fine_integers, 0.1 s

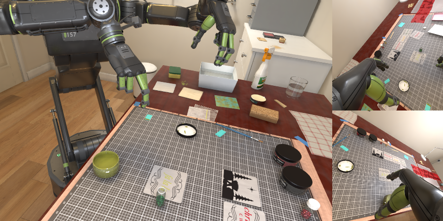R 533 25 184, 0 0 -100, 96 29 -1, 96, tips 15 -11 123, 23 100 126, 6 104 125, -10 40 66, -21 39 60. L 558 248 294, -14 -24 -96, -97 -16 18, 87, tips 15 4 124, 24 -98 125, 6 -99 125, -10 -40 66, -21 -39 59. Camera 1027 -185 479, -70 47 -54, 50 86 10
53295,2549,18428,-18736,-25196,81,9600,1524,-1061,12349,2339,9967,12619,604,10414,12537,-987,4000,6601,-2146,3921,5954,55768,24807,29371,21964,-18314,656,8748,1528,384,12414,2403,-9841,12536,595,-9888,12525,-993,-4008,6575,-2099,-3862,5930

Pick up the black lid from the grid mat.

53811,7470,16168,-17696,-25870,-48,9600,1512,-1075,12349,2369,10393,12450,607,10380,12584,-996,4016,6524,-2118,3920,5946,56279,24859,28961,21823,-17335,773,8748,1513,359,12446,2396,-9850,12539,586,-9865,12526,-1009,-4052,6603,-2069,-3863,5932
